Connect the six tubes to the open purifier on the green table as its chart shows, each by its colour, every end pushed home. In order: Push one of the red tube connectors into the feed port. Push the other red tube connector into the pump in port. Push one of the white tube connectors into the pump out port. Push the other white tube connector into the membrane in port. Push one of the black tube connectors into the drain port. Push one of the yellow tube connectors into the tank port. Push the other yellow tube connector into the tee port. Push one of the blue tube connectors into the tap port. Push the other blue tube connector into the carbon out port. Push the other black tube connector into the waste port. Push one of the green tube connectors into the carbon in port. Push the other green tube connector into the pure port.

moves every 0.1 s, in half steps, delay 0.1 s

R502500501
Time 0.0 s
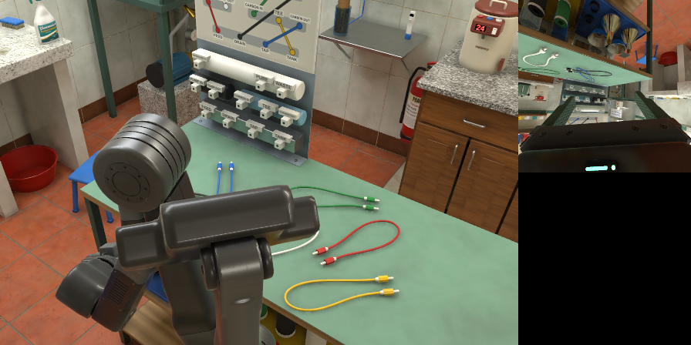C537 R434703444511549587401517504110e467594381

B501502498
B502507494
B505515489
B507523484
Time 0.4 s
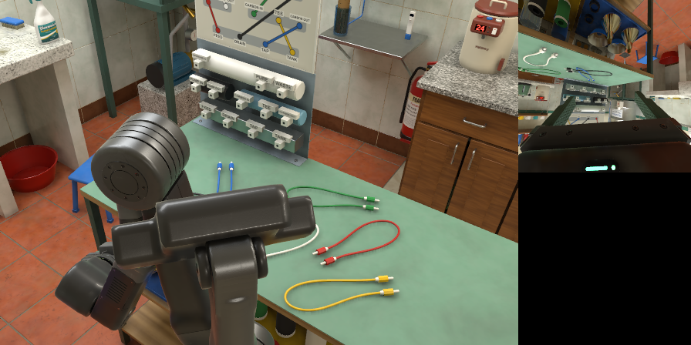C537 R433702446512549586401517505110e466594382

B510530478
B512536472
B514542468
B516547464
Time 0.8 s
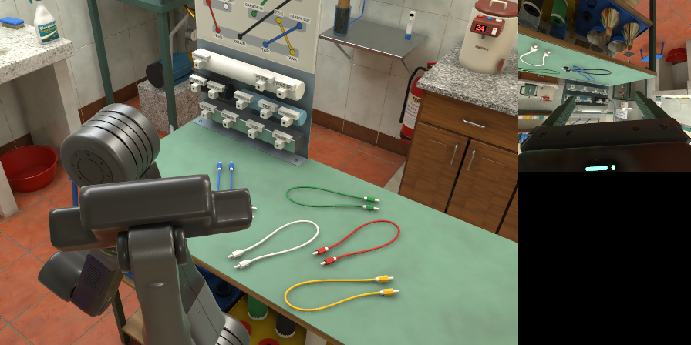C537 R424703456520549585402517513110e450594390

B519552460
B520557456
R500500502 B521560454
B522563452
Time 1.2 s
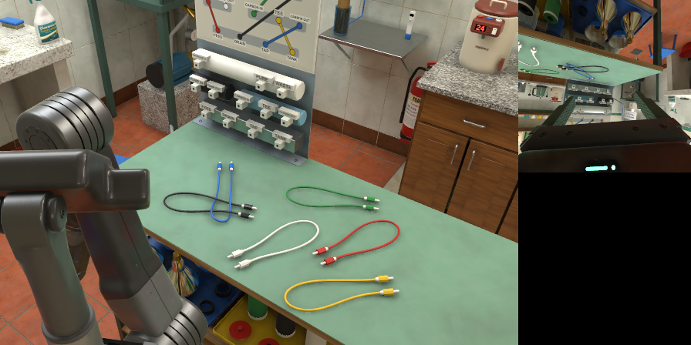C537 R412703472531549582405517526110e430594403

B524565450
B524566449
B524566449
B524565450
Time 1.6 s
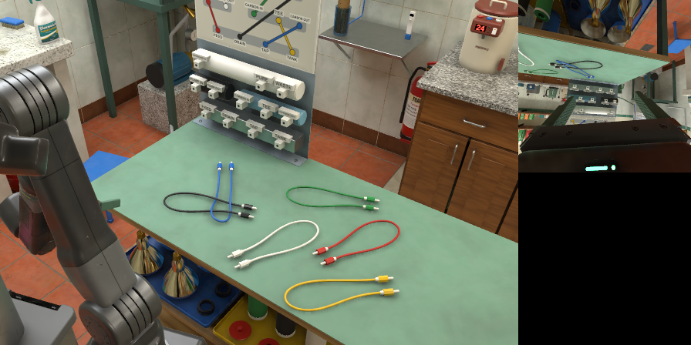C537 R403703491542549577409517539110e414594418

B523564451
B522562453
B521559455
B519555458
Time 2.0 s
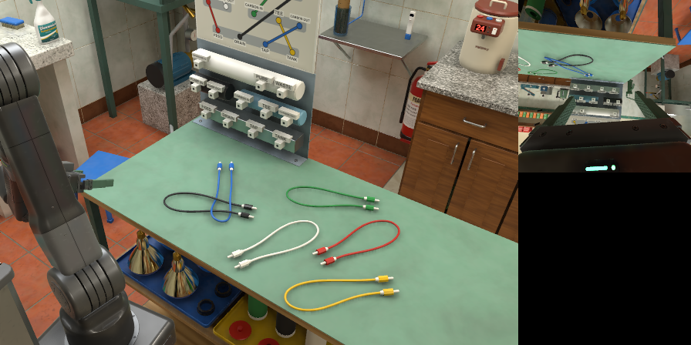C537 R395703513553549570416517552110e395594439

B518551461
B516546465
B514540469
B511533474
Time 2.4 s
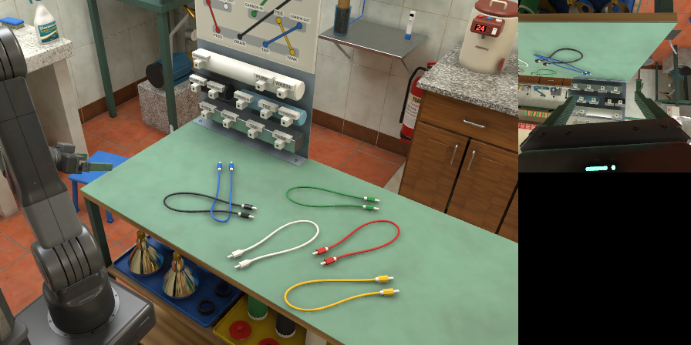C537 R392703531560549563423517561110e383594458

B509527480
B506520485
B504513490
hold
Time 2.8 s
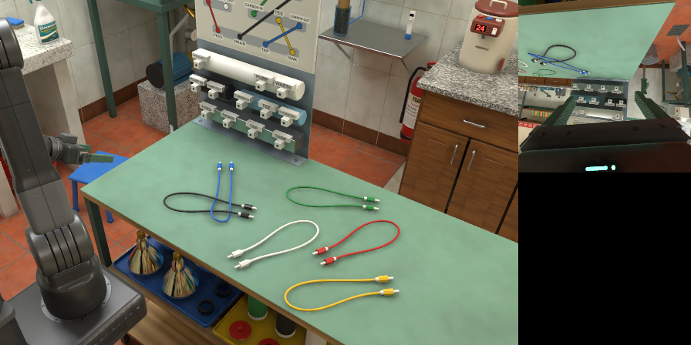C537 R391703540564549559427517566110e376594470

hold
hold
hold
hold
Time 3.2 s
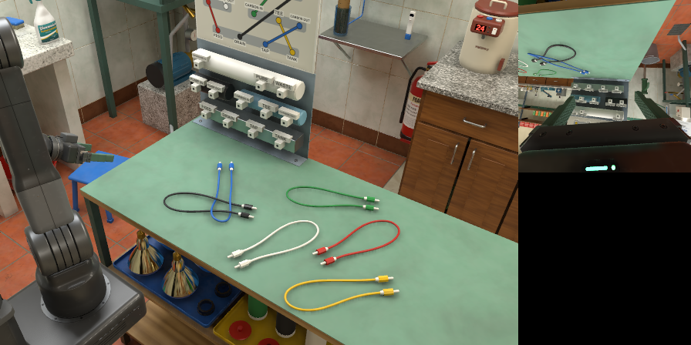C537 R391702540564549559427517566110e376594470

R517484510514522511460
R533470520529544520460
R539466524534550522460
R540466521533550520460
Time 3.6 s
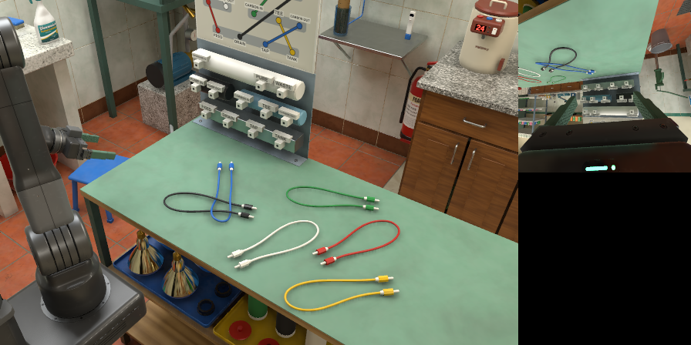C537 R397698544573548550445496584083e377594471

R542468516534548518460
R542472512533546516468
R544474511533546514500
R548474509534548513500
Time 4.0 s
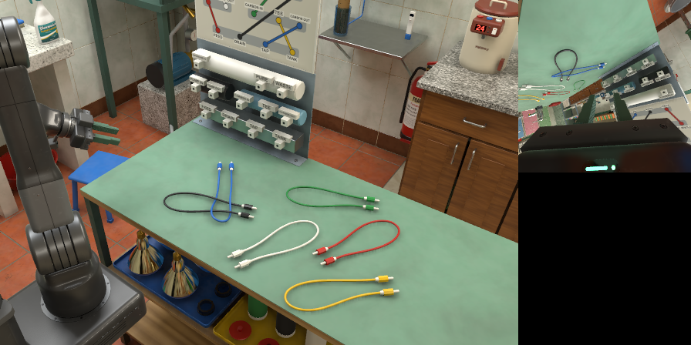C537 R405692547581547536476471593032e379594473

R552474508536550512500
R554476504537550510500
R555478501536550508500
R555478500538550507500
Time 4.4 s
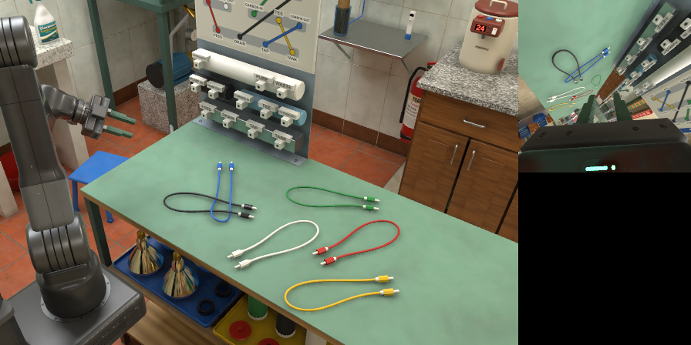C537 R418686548587548514518443580032e382595477

R556480497537550505500
R558484494537548503500
R560486493537548503500
R559488491536550502500
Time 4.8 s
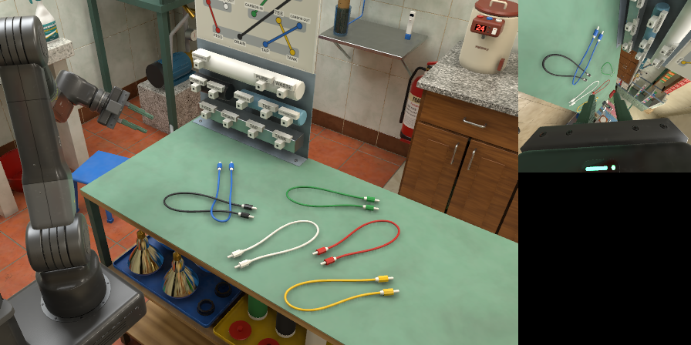C537 R431682548587550495546426548032e386596481

R559490489535550500500
R560492486536550497500
R563494485535550495500
R562496483533550496500
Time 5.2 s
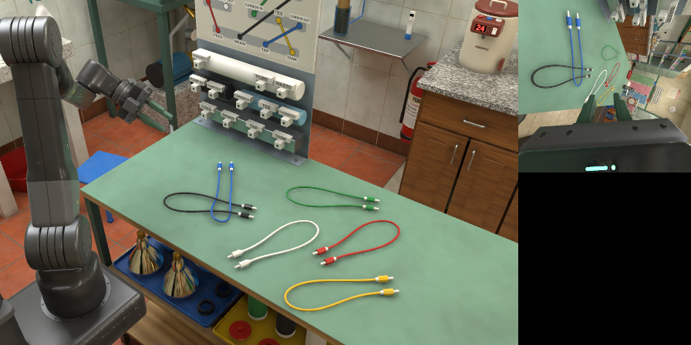C537 R444681545581553476556417506032e391597486

R562496481532550494500
R562500481532550492500
R563504478532550492500
R565504478531552491500
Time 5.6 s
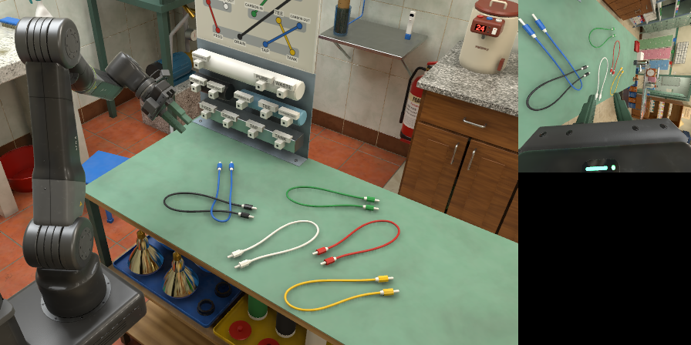C537 R458681541571557459546418465032e398599490

R566506475532554488500
R567508474531554486500
R567510472529554487500
R565514473527552488500
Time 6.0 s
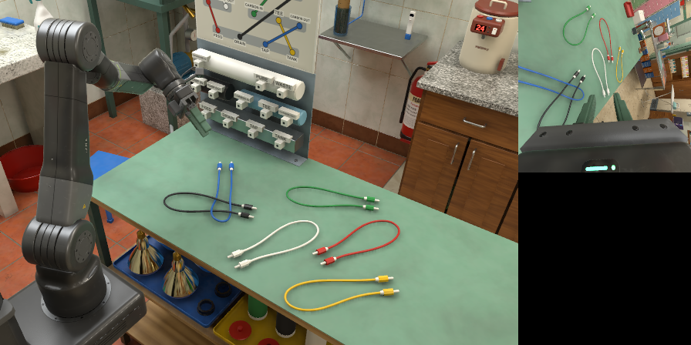C537 R471683537559562448521426436032e405601493

R564514471525552487500
R564516471524552485500
R566518471523554483500
R567520468521556484500
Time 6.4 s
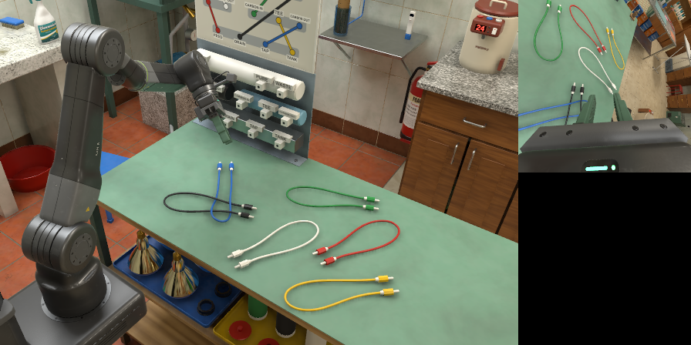C537 R485687531542567439484440422032e416605497

R566522466521554484500
R566524466519552483500
R566526466519554483500
R568530465519558483500
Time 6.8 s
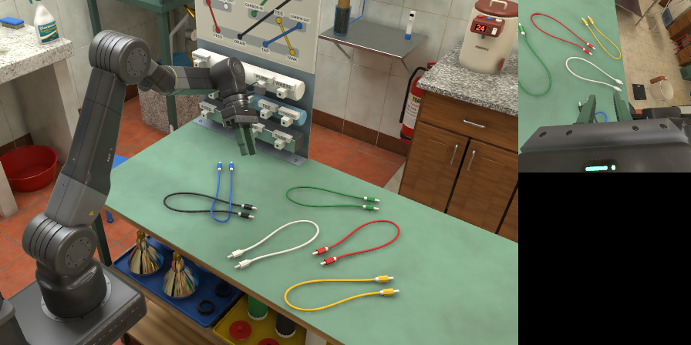C537 R502693523522574436440458432032e432612500

R568530461516558482500
R570530460514558483500
R567532459512558484500
R567534459512558484500
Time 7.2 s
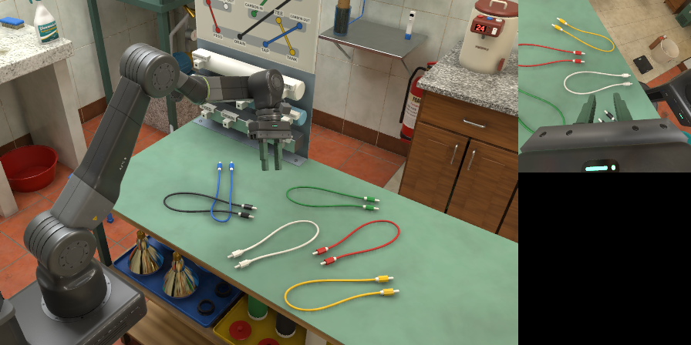C537 R516699516505579438414473458032e443618500

R566536457512558484500
R565536455510558483500
R565536453508558483500
R563536454507558486500
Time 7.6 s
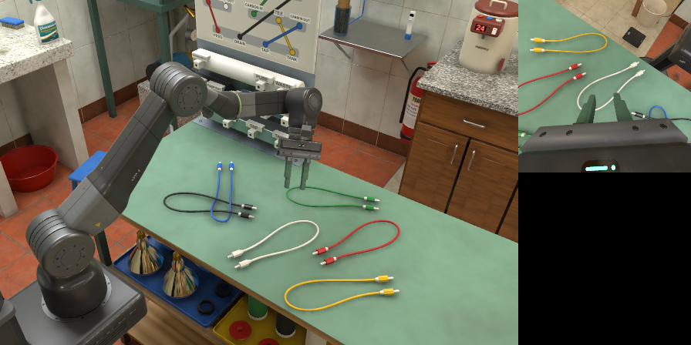C537 R531707506489584446401486499032e458628497

R561538451505558487500
R560538449505558487500
R561538444505558487500
R562540442503560488500
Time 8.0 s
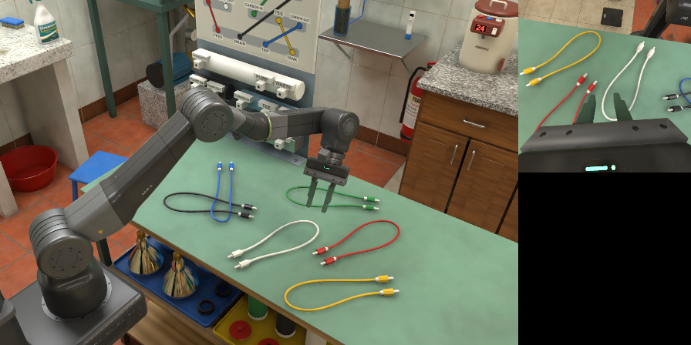C537 R545716495475588458410495543032e473640491

R559540441504560489500
R551538442503556492500
R538528452501544493500
R525520467500530496500
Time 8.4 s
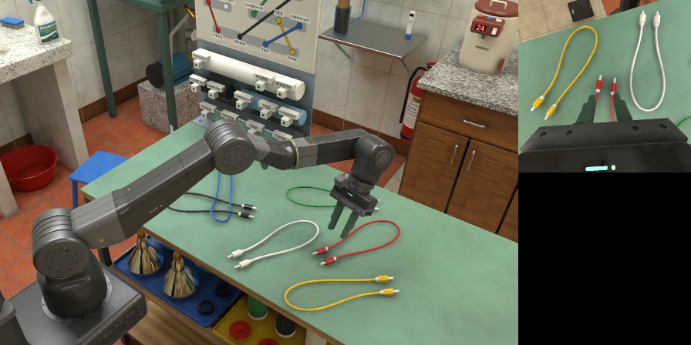C537 R558725482466590473437499577032e487656482

R510508483501516497500
R501502493
hold
hold
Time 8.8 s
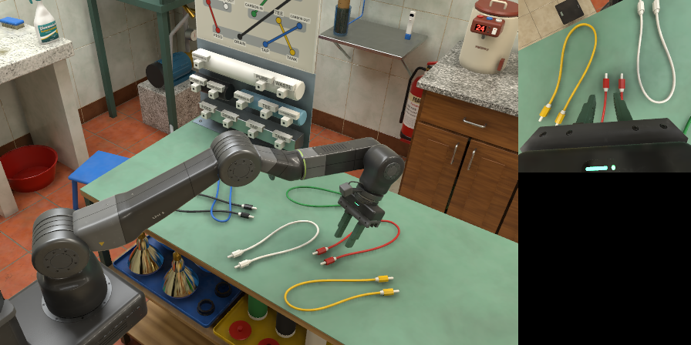C537 R561727479465591477445500584032e490661478

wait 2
R496496500
hold
R496496500
hold
